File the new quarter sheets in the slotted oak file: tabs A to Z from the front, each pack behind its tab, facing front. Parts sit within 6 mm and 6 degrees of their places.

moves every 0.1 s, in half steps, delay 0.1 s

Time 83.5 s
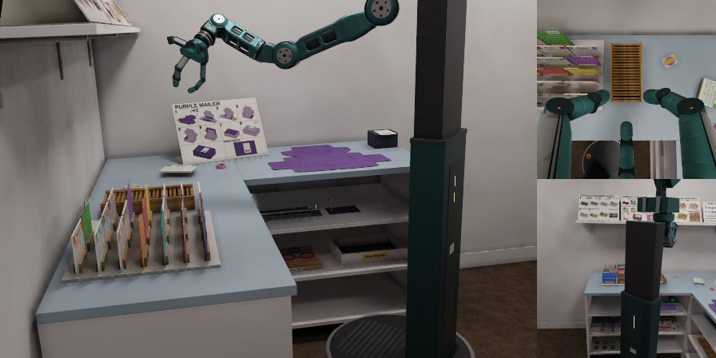C515 R424547741454588492529523593052t500466653i530517653m470517653e514526747

hold
hold
hold
R502502501
R500508500e500508500
R500518500e500516500
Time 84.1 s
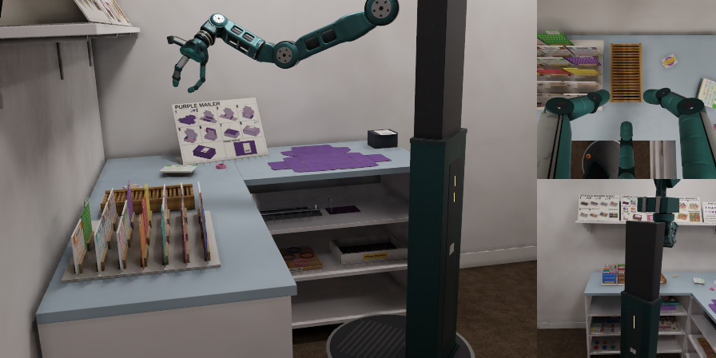C515 R424547741454588492529523593052t500466653i530517653m470517653e514526747

R500526500e500526500
R500534500e500536500
R500544500e500544500
R500552500e503548499
R500550500e503544499
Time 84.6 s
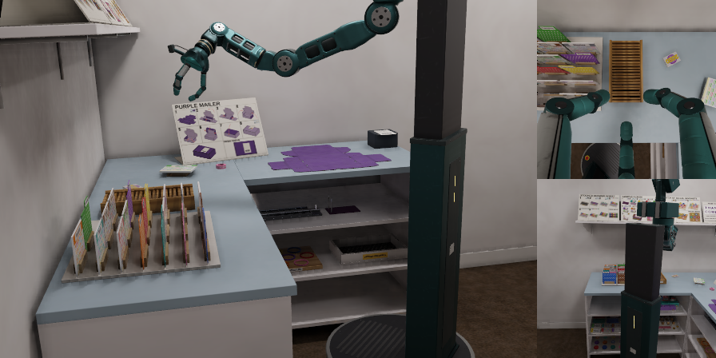C515 R424555741454588492529523593052t500466653i530517653m470517653e514534747

R500540500e500538500
R500536500e500538500
R500538500e500540500
R500538500e500540500
R500538500e500540500
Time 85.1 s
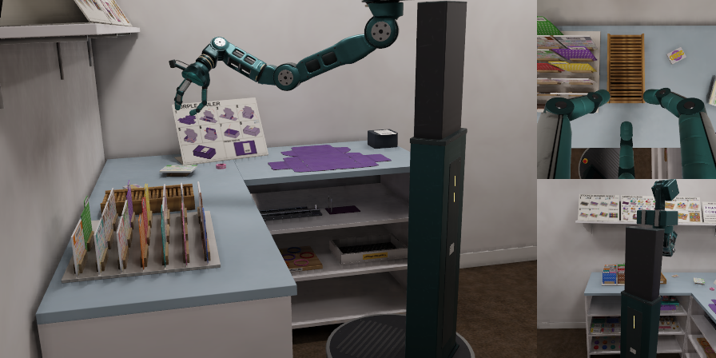C515 R424567741454588492529523593052t500466653i530517653m470517653e515545747

R500538500e500540500
R500540500e500540500
R500540500e500540500
R500542500e500540500
R500538500e500540500
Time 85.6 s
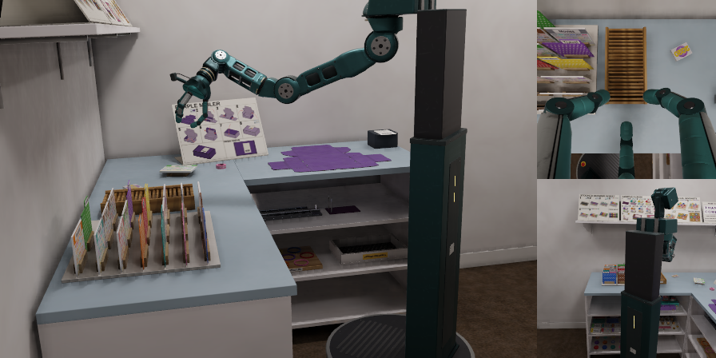C515 R424578741454588492529523593052t500466653i530517653m470517653e515556747

R500538500e500540500
R500540500e500540500
R500540500e500540500
R500542500e500542500
R502542501e500542500
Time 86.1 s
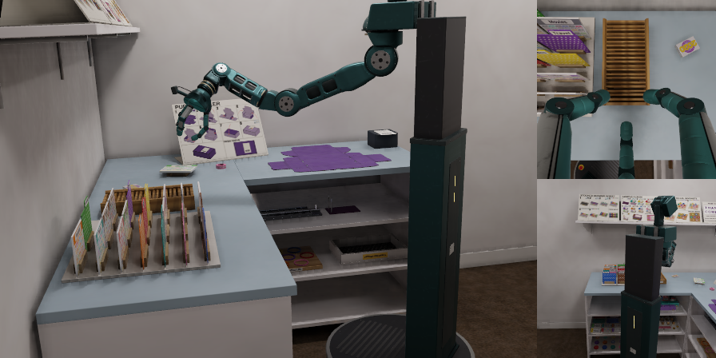C515 R423589741454588492529523593052t500466653i530517653m470517653e515567747

R502538501e500538500
R500534500e500534500
R500532500e498534499
R500534500e498536499
R500530500e497534501
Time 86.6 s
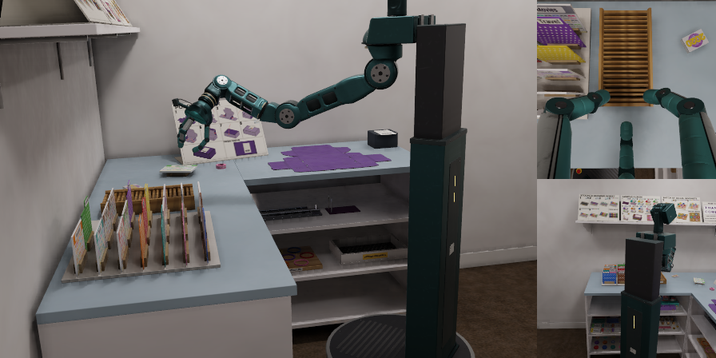C515 R424599741454588492529523593052t500466653i530517653m470517653e515577747

R500522500e497528501
R500512500
hold
hold
R500524500
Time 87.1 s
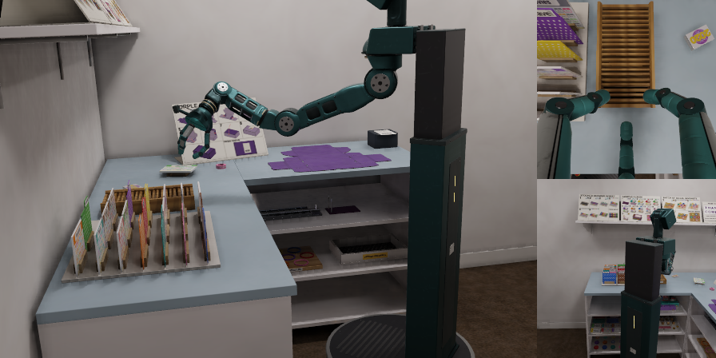C515 R423604741454588492529523593052t500466653i530517653m470517653e514583747

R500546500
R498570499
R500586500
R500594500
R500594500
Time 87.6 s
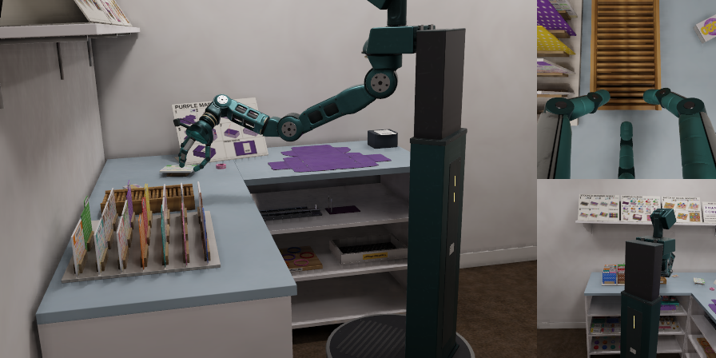C515 R423618741454588492529523593052t500466653i530517653m470517653e517589746

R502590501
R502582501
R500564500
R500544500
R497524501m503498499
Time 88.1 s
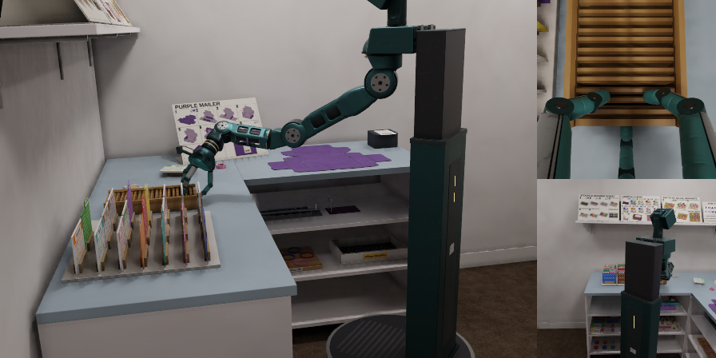C515 R424641741454589492529523593055t500466653i530517653m467519653e519593746

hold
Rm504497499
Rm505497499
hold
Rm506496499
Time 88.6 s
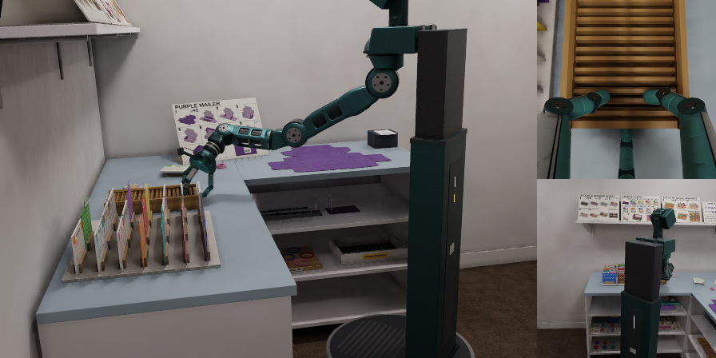C515 R424641741452587492528524593055t500465652i530517652m467519653e520593746

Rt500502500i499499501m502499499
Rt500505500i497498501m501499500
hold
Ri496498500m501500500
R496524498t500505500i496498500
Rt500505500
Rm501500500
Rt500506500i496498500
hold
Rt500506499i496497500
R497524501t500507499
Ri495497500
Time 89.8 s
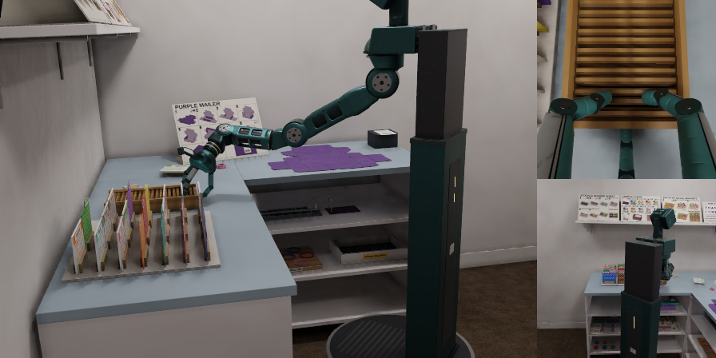C515 R424641741452587491528525593052t500469653i528516653m465520653e519593746

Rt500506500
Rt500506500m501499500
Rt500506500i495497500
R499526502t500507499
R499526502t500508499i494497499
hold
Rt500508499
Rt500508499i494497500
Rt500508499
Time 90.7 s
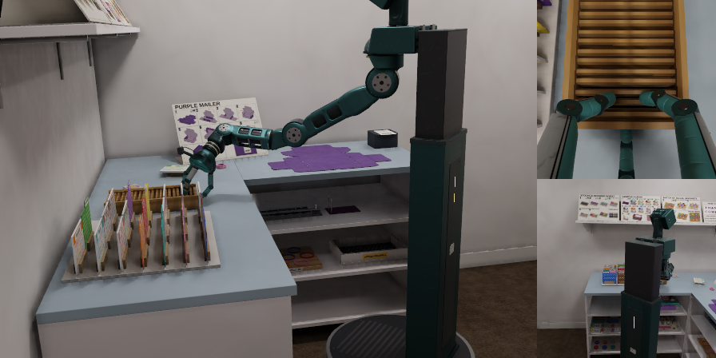C515 R423641741451587491528525593047t500474654i525514653m464521653e519593746

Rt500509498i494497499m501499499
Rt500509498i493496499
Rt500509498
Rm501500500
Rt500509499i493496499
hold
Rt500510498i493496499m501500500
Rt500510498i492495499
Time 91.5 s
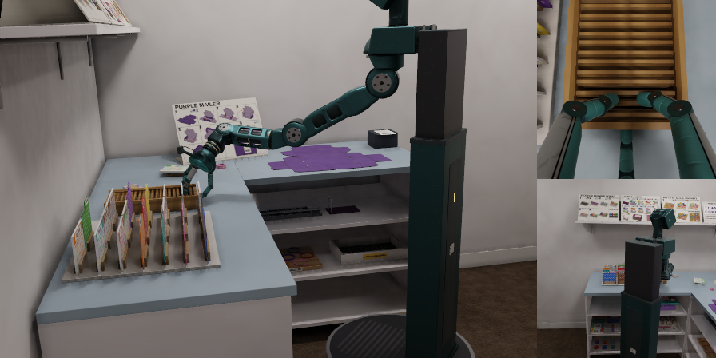C515 R423640741451587491528525593043t500478655i521512654m463521653e519593746

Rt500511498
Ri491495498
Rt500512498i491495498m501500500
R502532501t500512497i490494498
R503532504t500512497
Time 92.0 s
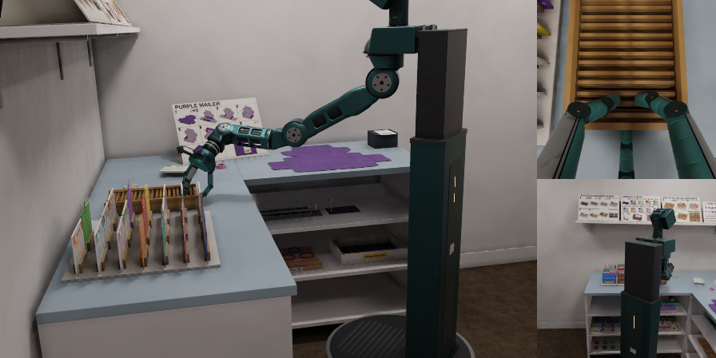C515 R423640741451587491528525593039t500481656i518511655m462522653e519593746

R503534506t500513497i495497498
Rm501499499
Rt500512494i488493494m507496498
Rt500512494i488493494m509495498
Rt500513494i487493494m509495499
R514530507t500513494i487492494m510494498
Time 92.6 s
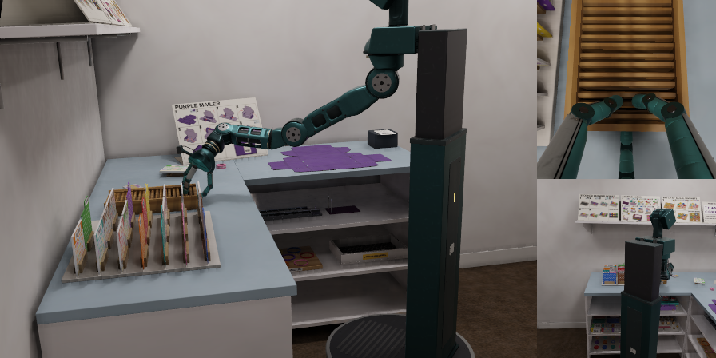C515 R422640740451586491528525593035t500485655i515509654m461522652e519593746

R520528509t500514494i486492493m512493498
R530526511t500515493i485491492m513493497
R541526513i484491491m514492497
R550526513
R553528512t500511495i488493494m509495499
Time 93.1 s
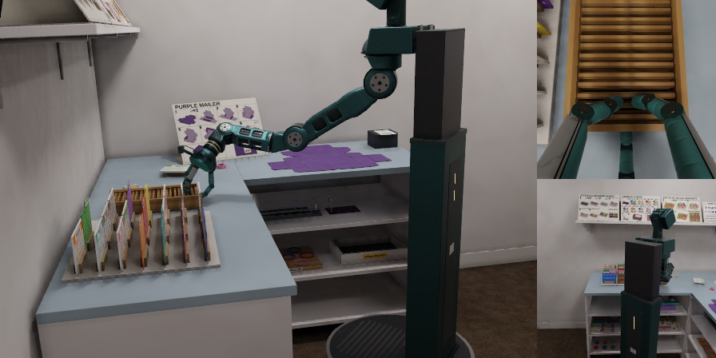C515 R424640741450586492528525593034t500486654i515508654m461522652e522597746

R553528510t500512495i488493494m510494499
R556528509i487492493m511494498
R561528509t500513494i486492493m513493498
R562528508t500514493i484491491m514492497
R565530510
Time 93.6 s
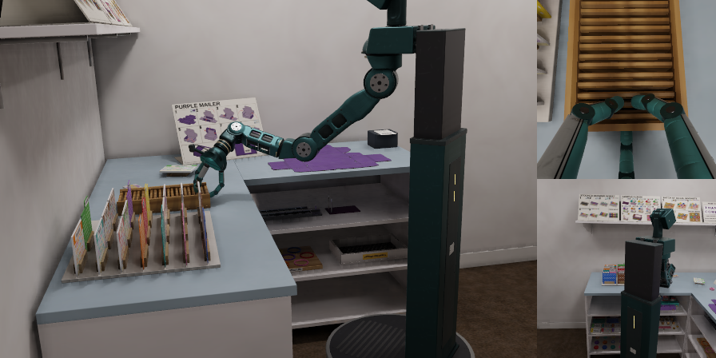C515 R434639743449586492528525593033t500487654i514508654m462522652e530607746

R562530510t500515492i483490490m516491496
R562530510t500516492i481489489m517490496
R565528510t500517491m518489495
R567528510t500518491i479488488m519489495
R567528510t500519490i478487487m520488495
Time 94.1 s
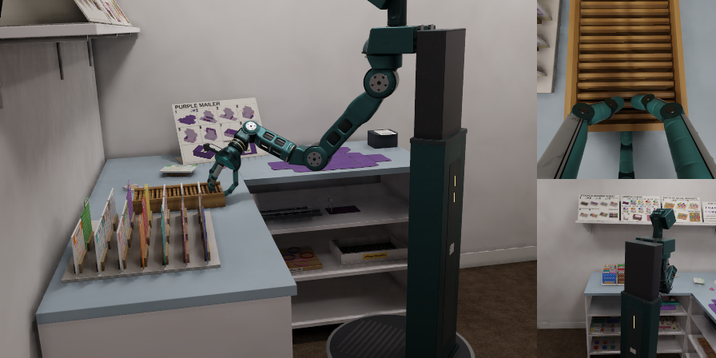C515 R446639745450586492528525593032t500487654i514508654m462522652e539616746

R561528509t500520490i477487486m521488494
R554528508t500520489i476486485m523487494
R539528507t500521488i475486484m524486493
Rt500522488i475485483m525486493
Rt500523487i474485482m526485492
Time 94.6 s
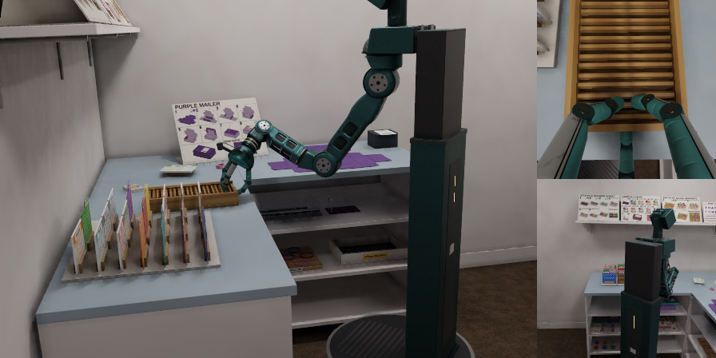C515 R457639747450586492528525593032t500487654i514508654m462522652e547621746

Ri473484481m527484491
hold
Rt500513492i482490488m523487494
Rt500493497i501501496m515492498
Rt500483498i515509498m509495500
Rt500482499i517510499
Rt500479500i516509500m509495500
Rt500485500i510506500m508496500
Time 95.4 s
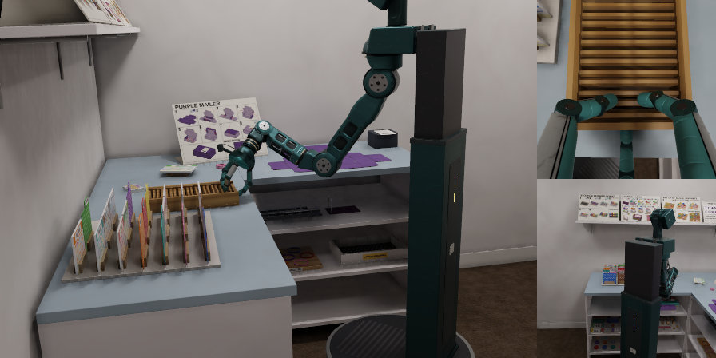C515 R458641746452587492528524593048t500473652i526515652m465520652e547621745

Rt500488501m507496500
R504512502t500504500i495497499m506497499
Rt500510499i491495499m506497498
R501508503t500511499i489494499
R501496503
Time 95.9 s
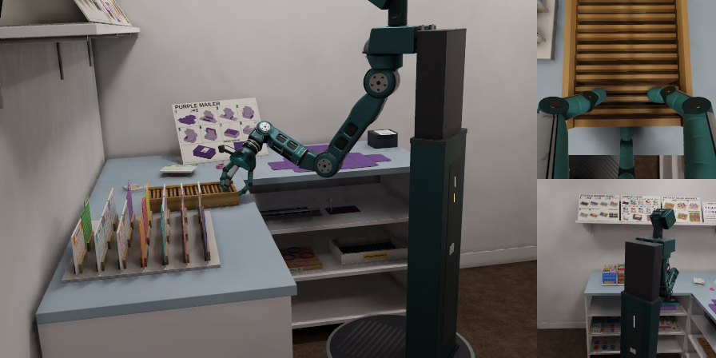C515 R459642747452588492528524593058t500463652i535520652m470518653e548621746

R502478501
R500448500
R498422499t500496501i501501500m500500501
R496410498
R496408498
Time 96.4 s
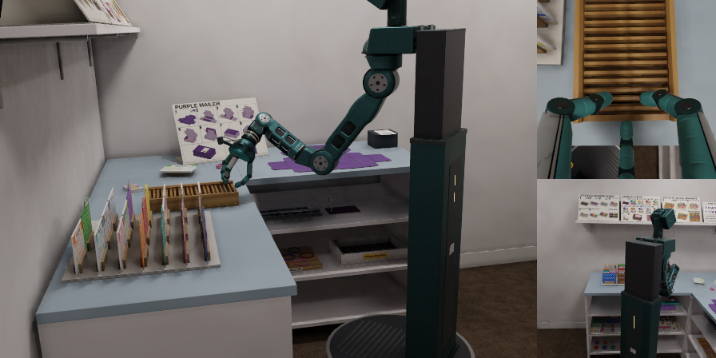C515 R459632747454588492529524593045t500469651i526515651m473516652e544618747

R496408498m499501500
R496412498
R498424499
R498444499
R497470501
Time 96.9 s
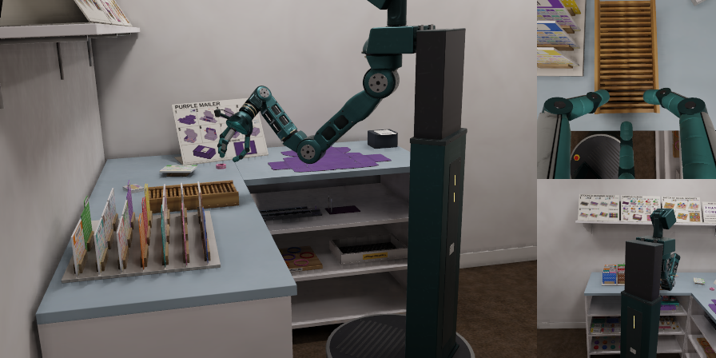C515 R458608747454588492529523593053t500465652i530517652m470517653e533608751

R500490500
hold
hold
R489504478500500496500t500502500i498499500m503498500
R477504454498500490500t500508500i494496500m505497500
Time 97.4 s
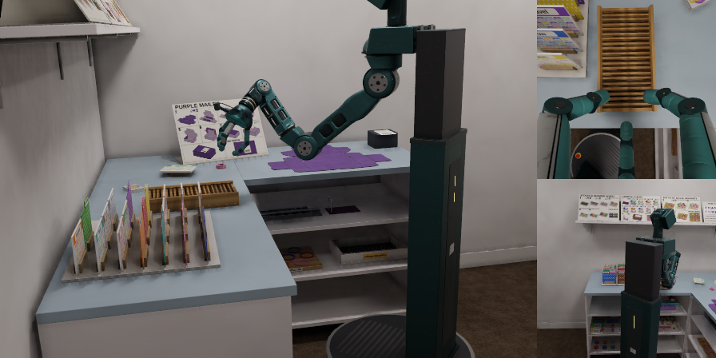C515 R458604747454588492529523593053t500465652i530517652m470517653e531606752

R467502430499500486500t500509500i492495500
R464500413500498482500t500504500i496498500m505497500
R470498403500498482500t500503500i497498500m504498500
R475496401501500485500t500506498i493496497m509495497
R480496401503500486500t500501500i499499500m502499500
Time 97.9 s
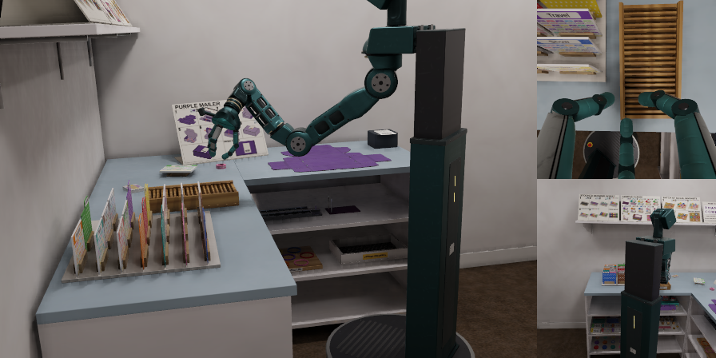C515 R450605727467594491531520593038t500473652i524514652m476514653e522599740

R483498399504500484500t500505498i494496498m507496497
R492498396506500485500t500510497i488493495m513492494
R498498397507498488500t500499501i502501501m497501501
R502500397506498489500
R509502398506498489500
